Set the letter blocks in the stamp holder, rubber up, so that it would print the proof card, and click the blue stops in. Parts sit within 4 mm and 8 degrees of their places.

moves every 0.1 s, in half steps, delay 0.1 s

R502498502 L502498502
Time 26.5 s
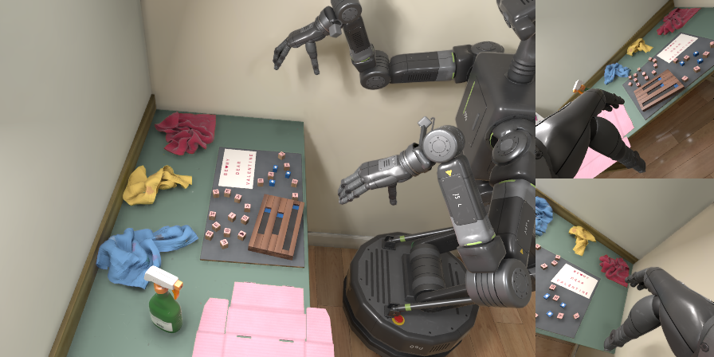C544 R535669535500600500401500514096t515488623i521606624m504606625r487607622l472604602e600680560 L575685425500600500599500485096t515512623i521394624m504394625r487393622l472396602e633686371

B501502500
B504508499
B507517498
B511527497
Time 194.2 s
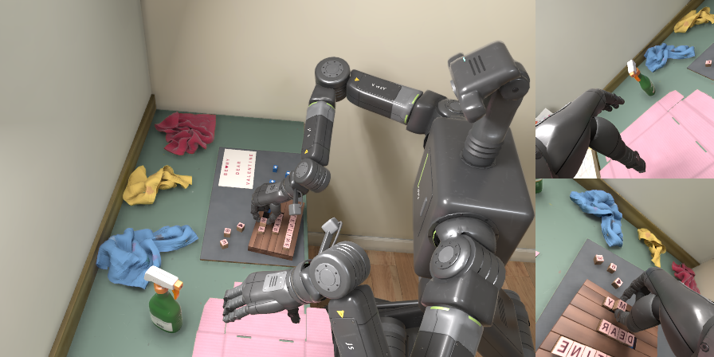C544 R517740449499600501403499524005t515532624i516560626m507545562r490543556l478542551e559665516 L514685350500600500598500479096t515512623i521394624m504394625r487393622l472396602e570686292

R502510500
R502510500
R502508498
R500506498
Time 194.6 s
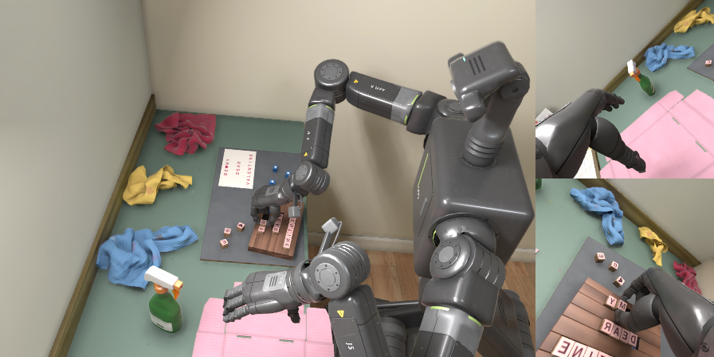C544 R517742449499600501403499524005t515532624i516560626m507545562r490543556l478542551e559667515 L514685350500600500598500479096t515512623i521394624m504394625r487393622l472396602e570686292

hold
hold
R502498502t503512496
hold
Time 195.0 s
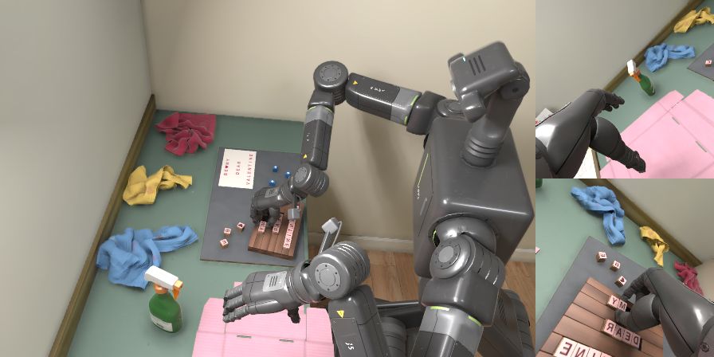C544 R517743449499600501403499524005t515532624i516560626m507545562r490543556l478542551e559667515 L514685350500600500598500479096t515512623i521394624m504394625r487393622l472396602e570686292

Rt502508498i501492498
Rt500501500i500499500
Rt499499500i500501500
Rt499499500i500501500
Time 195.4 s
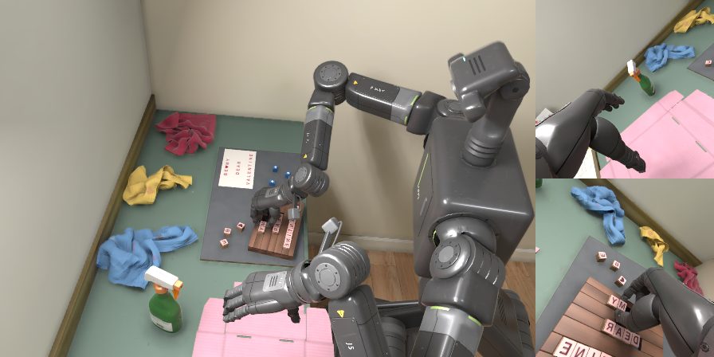C544 R517743449499600501403499524007t516531624i516560626m507545562r490543556l478542551e559667515 L514685350500600500598500479096t515512623i521394624m504394625r487393622l472396602e570686292

Rt500498500i500502500
Rt500498500i500502500
Rt500494500i499508499m500499503r500499502l500499502
Rt500496500i499506499m500499504r500499504l501497503
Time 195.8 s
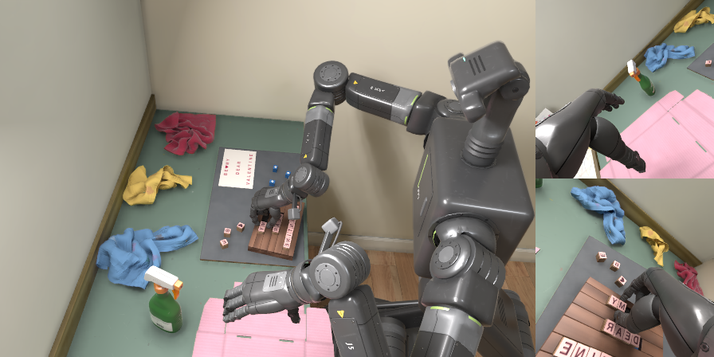C544 R517743449499600501403499524010t515529624i516563626m507545563r490543556l478542551e559667515 L515685350500600500598500479096t515512623i521394624m504394625r487393622l472396602e570686292

Rt500498500m500499508r500497505l501498505
Rm500499507r500499506l500500504
Rm500500505l500500503
Rm500501503r500501503
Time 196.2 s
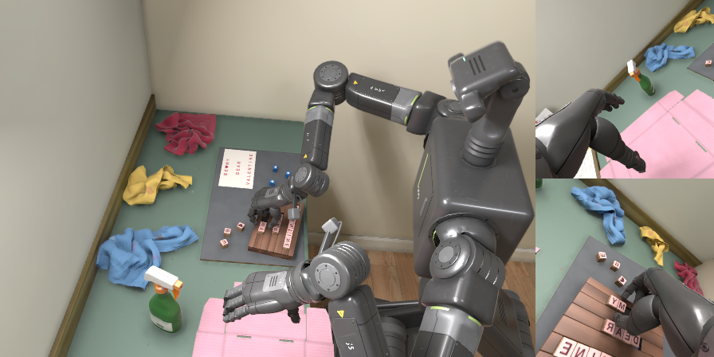C544 R517743449499600501403499524015t515525624i515569625m507543571r490540563l478540556e559667515 L514685350500600500598500479096t515512623i521394624m504394625r487393622l472396602e570686292

Rm500500502r500500502l500500502
Rm500500502r500500502
R502494502
R502482502l501500501
R500468502500498500500
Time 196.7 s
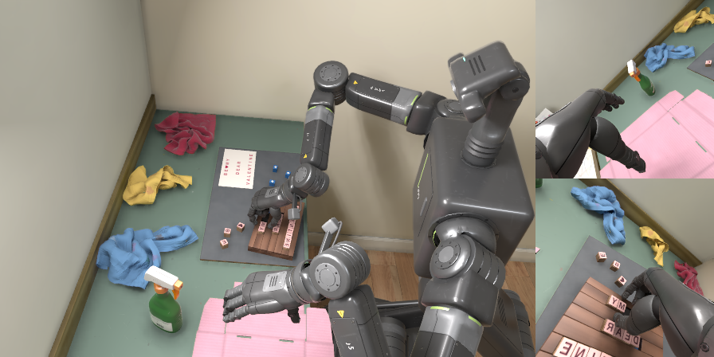C544 R517743449499600501403499524016t515525624i515569625m507543574r490540566l478540559e559667515 L514685350500600500598500479096t515512623i521394624m504394625r487393622l472396602e570686292

R498462500500492500500e503470506
R492466501500476500500e510466517
R482478502500452500500e522470533
R474490505500430500500e532476544
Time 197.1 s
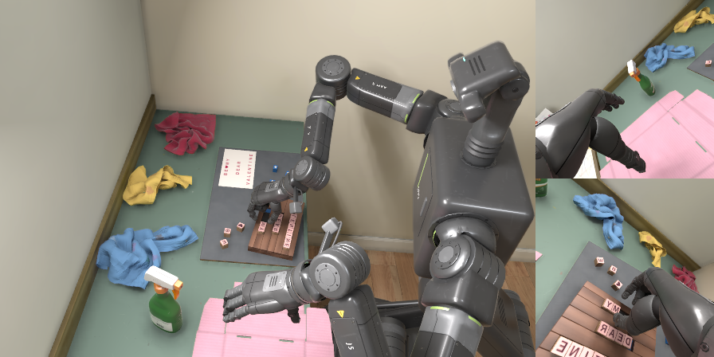C544 R516736448499600501401499515016t515525624i515569625m507543574r490540566l479539559e561661518 L514685350500600500598500479096t515512623i521394624m504394625r487393622l472396602e570686292

R468498504498412498500e531472540
R468498504498408498500e524466527
R468498504498416498500e514460512
R472498502498426500500e498446488
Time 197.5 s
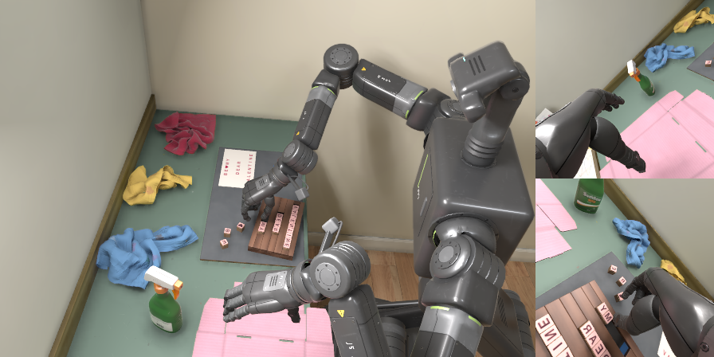C544 R510736449500600501408500462016t515525624i515569625m507543574r490540566l479540559e565655523 L515685350500600500598500479096t515512623i521394624m504394625r487393622l472396602e569686292

R476498501498436500500e486440468
R478500503500444502500e486464474
R480502503500452502500e493514495
R484508502500456500500e502568518
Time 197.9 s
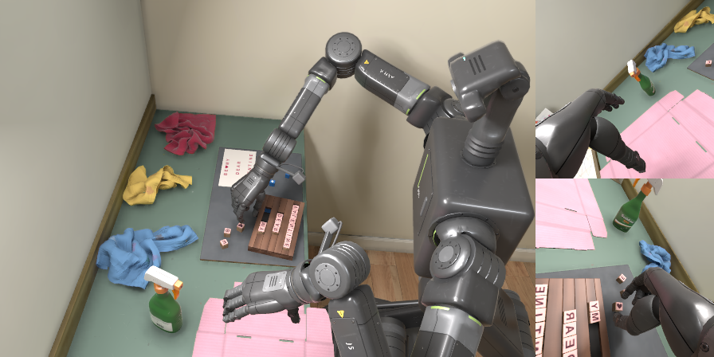C544 R506736449500600501427500432016t515525624i515569625m507543574r490540566l479540559e564648520 L514685349500600500598500479096t515512623i521394624m504394625r487393622l472396602e570686292

R486510502498458500500e505592522
R488514504498460500500e504590514
R492516503498468500500
R496510502500480500500
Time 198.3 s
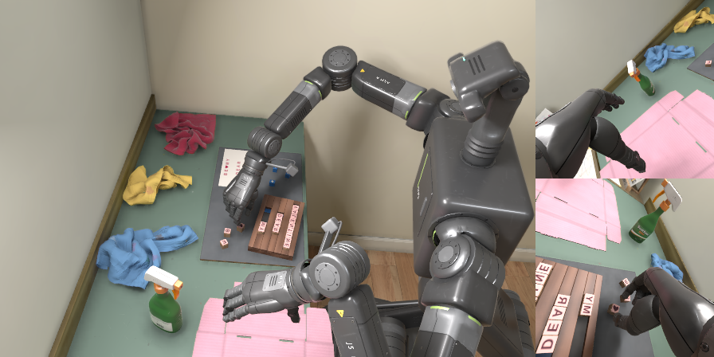C544 R502739449500600500450500413016t515525624i515569625m507543574r490540566l479540559e564664522 L514685350500600500598500479096t515512623i521394624m504394625r487393622l472396602e569686292

R500502500
hold
hold
R502510502
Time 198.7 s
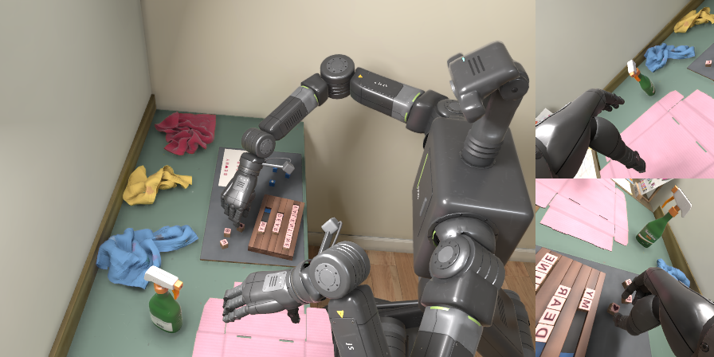C544 R502740449500600500456500410016t515525624i515569625m507543574r490540566l479540559e564666522 L514685350500600500598500479096t515512623i521394624m504394625r487393622l472396602e570686292

R502520502
R502528502500502500500
R502526502
R500520502
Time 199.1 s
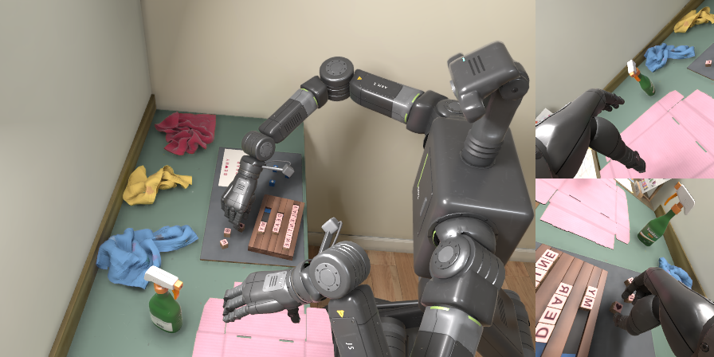C544 R502744449500600500455500411016t515525624i515569625m507543574r490540566l479540559e563668521 L514685350500600500598500479096t515512623i521394624m504394625r487393622l472396602e570686292

R502514502
R502506502
hold
hold
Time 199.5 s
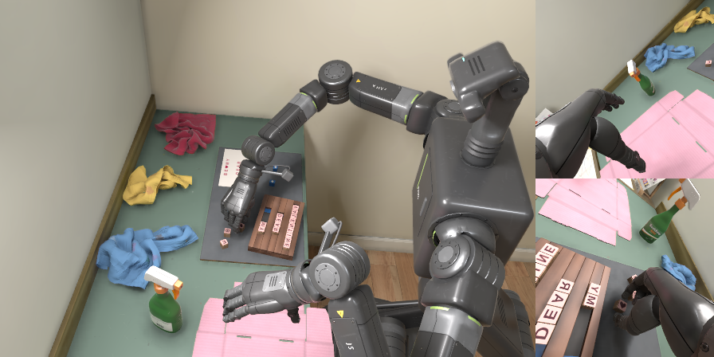C544 R502747449500600500455500411016t515525624i515569625m507543574r490540566l479540559e563670521 L514685350500600500598500479096t515512623i521394624m504394625r487393622l472396602e569686292

hold
Rt500505500i500496500
hold
Rt500505500i500496500
Rt500504500i500496500
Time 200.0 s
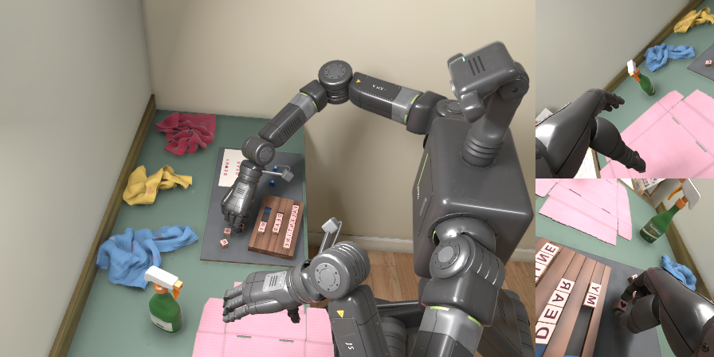C544 R502747449500600500455500411009t515530624i515565625m507543574r490540566l479540559e563670521 L514685350500600500598500479096t515512623i521394624m504394625r487393622l472396602e569686292

Rt500504500i500496500
Rt500504500i501496500
Rt500501500i500499500
Rt500505498i501495498m500500499r500500499l500500499
Rt500510497i501490497m500500497r500500497l500500497
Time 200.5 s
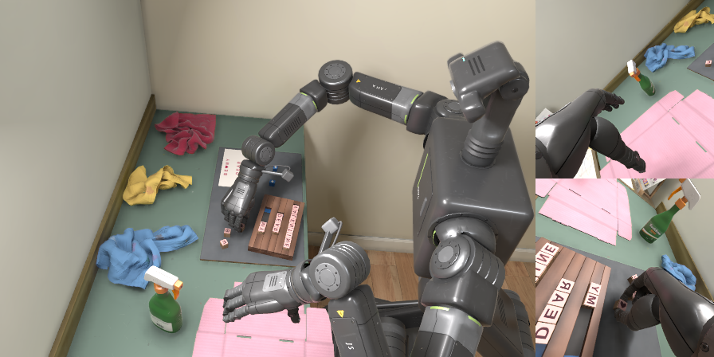C544 R502747449500600500455500411006t515532625i515563626m507543574r490540566l479540559e563670521 L514685350500600500598500479096t515512623i521394624m504394625r487393622l472396602e569686292

Rt501513496i502488496
R502490500t501512496m500500497r500500497l501500497
R502476500i502488496m500500497r500500497
R502456502500502500500m500500497l501501498
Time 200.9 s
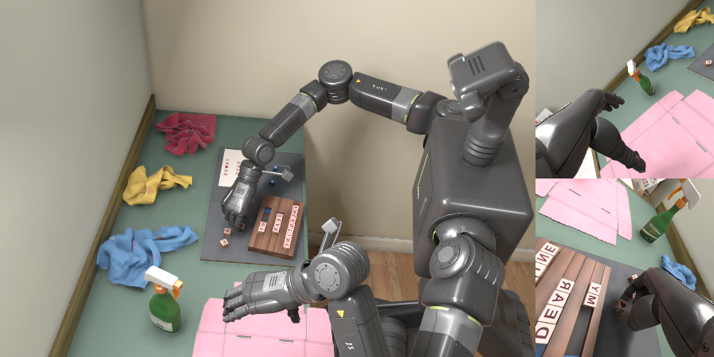C544 R502746449500600500455500411004t515534624i516562625m507543570r490540562l479540556e564669521 L514685350500600500598500479096t515512623i521394624m504394625r487393622l472396602e569686292

R504440503500506500500m500500497r500500497l500500498e505454509
R510444503500518500500
R517462504500534500500m500500497r500501497l500500498e504420501
R523486507500546500500e506424499
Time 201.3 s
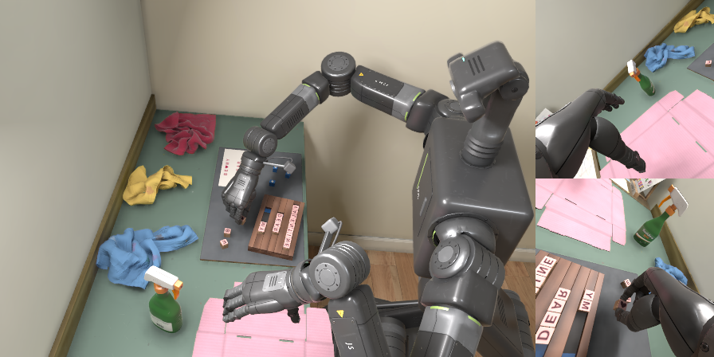C544 R503737449500600500449500414004t515534624i516561625m507543567r490540559l479540554e565659523 L514685350500600500598500479096t515512623i521394624m504394625r487393622l472396602e570686292

R525494507500550500500t502512496m500500497r500501498l500501498e508446503
R527498507500552500500e514492516
R527498507500554500500m500501498r499501499l500501499e517534526
R525498507500556500500e520560530
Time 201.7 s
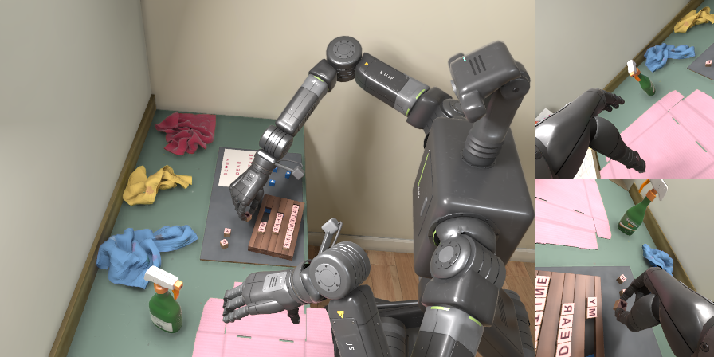C544 R507736451500600501425501434004t516534624i516561625m507543564r490541557l478541551e567655525 L514685349500600500598500479096t515512623i521394624m504394625r487393622l472396602e570686292

R529498508500570500500e517574524
R536498510500584502500t501512497m500501500r500501499e505562507
R540498511500594502500e491546489
R540500511500590502500e479532475
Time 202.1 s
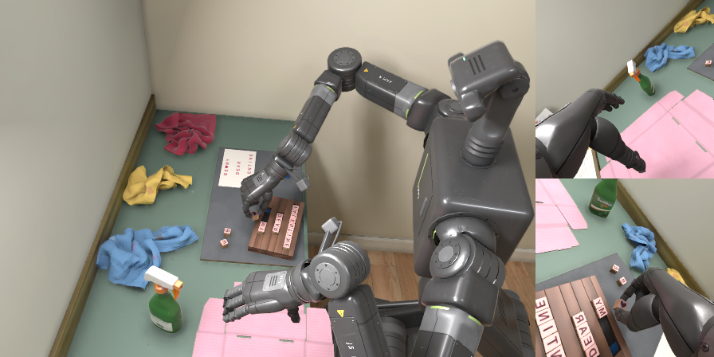C544 R513736452500600501403500475005t515534624i516561625m507545563r490542556l478541551e568666527 L514685350500600500598500479096t515512623i521394624m504394625r487393622l472396602e570686292

R533504508500574502500e476524471
R523510505500552500500
R513508504500528500500
R506504503
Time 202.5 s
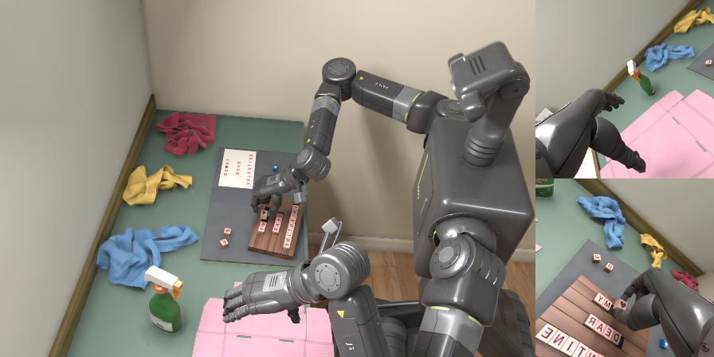C544 R518737453499600500402499519005t515534624i516561625m507545563r490543556l478541551e565670523 L514685349500600500598500479096t515512623i521394624m504394625r487393622l472396602e570686292

hold
hold
hold
R502500500
R502504500
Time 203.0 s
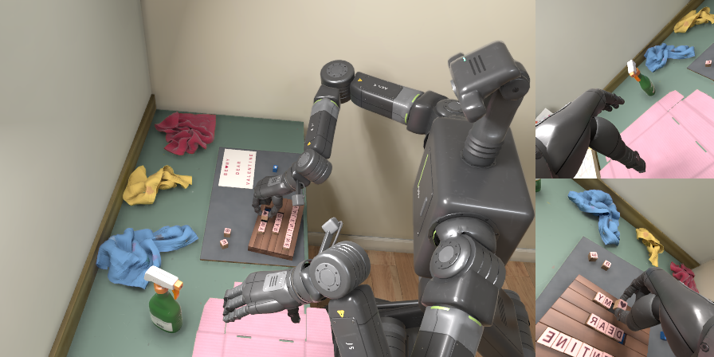C544 R518737453500600500402499521005t515534624i516561625m507545563r490543556l478541551e565670523 L515685350500600500598500479096t515512623i521394624m504394625r487393622l472396602e570686292

R502510500500502500500
R500512502
R500510502500502500500
R500508502
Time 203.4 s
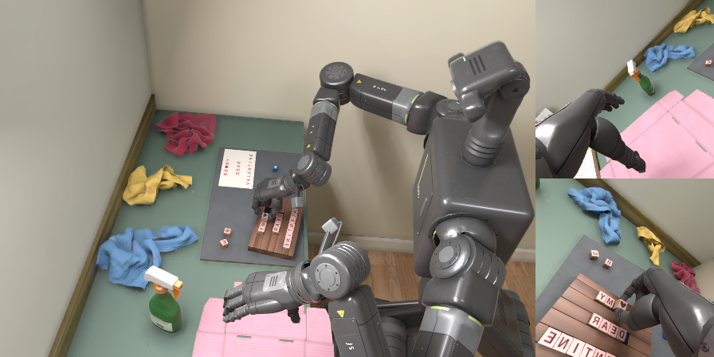C544 R518739453500600500402500522005t515534624i516561625m507545563r490543556l478541551e565672522 L514685350500600500598500479096t515512623i521394624m504394625r487393622l472396602e570686292

R502510500
R502510500
R502510498
R502510498
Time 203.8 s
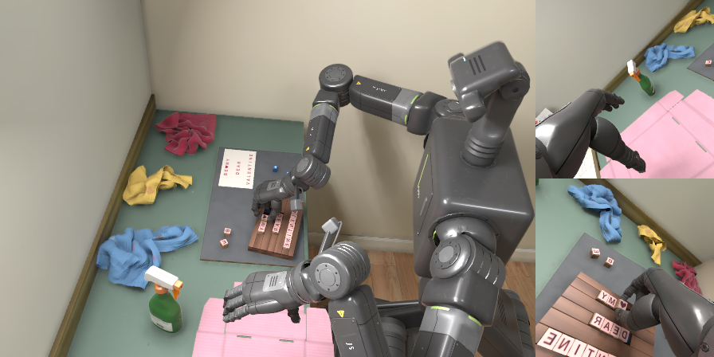C544 R518742453500600500403500522005t515534624i516561625m507545563r490543556l478541551e564673522 L515685350500600500598500479096t515512623i521394624m504394625r487393622l472396602e570686292

R502508498
hold
hold
hold
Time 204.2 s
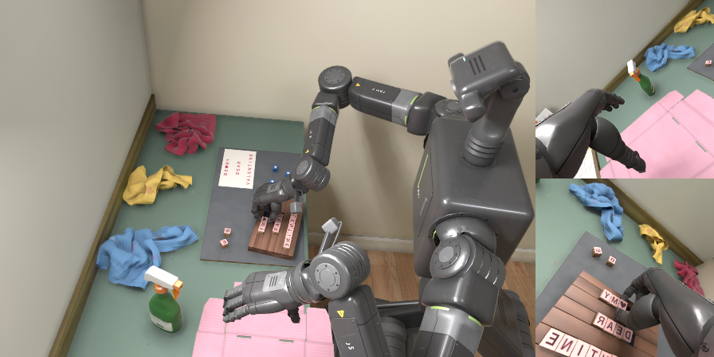C544 R518743453500600500402500522005t516534624i516562625m507545563r490543556l478541551e564674521 L515685350500600500598500479096t515512623i521394624m504394625r487393622l472396602e570686292

Rt501507498i501494498
R502500502t500501500i500499500
Rt500499500i500501500
Rt500498500i500501500
Rt500498500i500502500
Rt500497500i500502500
Rt500493500i500505500m500499504r500498502l500499502
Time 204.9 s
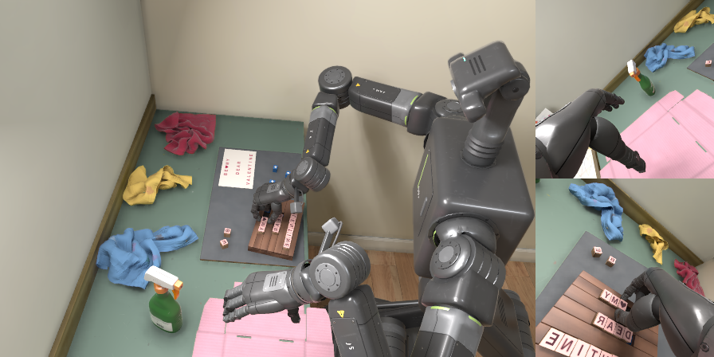C544 R518743453500600500402500522008t515532624i516564625m507545563r490543556l478541551e564674521 L515685350500600500598500479096t515512623i521394624m504394625r487393622l472396602e570686292

Rt500492500i500506500m500498507r500498506l501498505
Rt500492500i500506500m499498507r500500505l500499504
Ri499504500m499500506r500500503
Ri499500500m500500504r500500502l500500502
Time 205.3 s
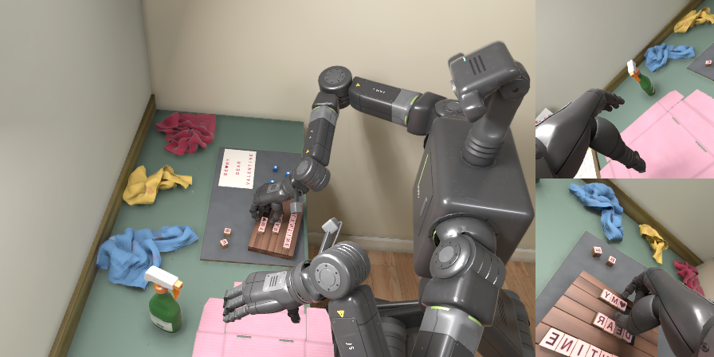C544 R518743453500600500402500522016t515526624i516571625m506543570r490541561l478540555e564674521 L514685350500600500598500479096t515512623i521394624m504394625r487393622l472396602e570686292

Rt499496500i499497500r500500502
Rm500500502r500500502
Rt499496501r500500502l501500502
R502494502i500499500r500500502
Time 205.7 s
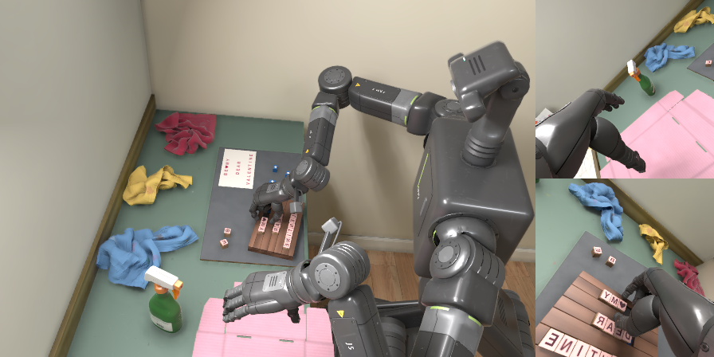C544 R518743453500600500402500522016t515525624i515569625m506543574r490541563l478540557e564674521 L514685350500600500598500479096t515512623i521394624m504394625r487393622l472396602e570686292

R502482502
R500468498500504500500r500499501l500500501e494480497
R491460493500510502500r500499501e486476488
R476464483500522500500t500502500
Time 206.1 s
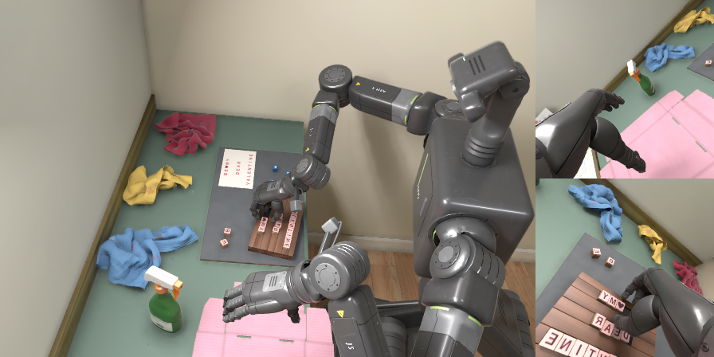C544 R518739453500600500403500524019t515522625i515569625m506543574r490541565l479539559e563671521 L515685350500600500598500479096t515512623i521394624m504394625r487393622l472396602e570686292

R454480470500540500500t500503500
R434492456500558500500
R420500446500570500500
R416500442500576500500t500501500e445520360
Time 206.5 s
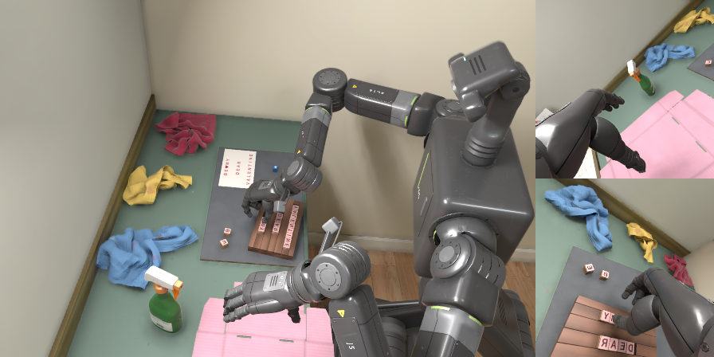C544 R509736446500600500413500549017t515525625i515569625m506543574r490540566l478539559e554674505 L515685350500600500598500479096t515512623i521394624m504394625r487393622l472396602e570686292

R418508442500576500500e456520350
R429514449500566502500
R449520464500550502500
R469516482500530502500
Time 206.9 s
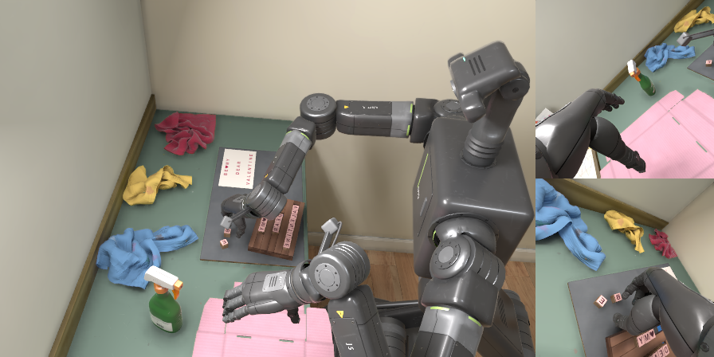C544 R494738435501600500443500583016t515525625i515569625m506543574r490540566l478539559e548678480 L514685349500600500598500479096t515512623i521394624m504394625r487393622l472396602e570686292

R487508494500514502500
hold
hold
R502498502
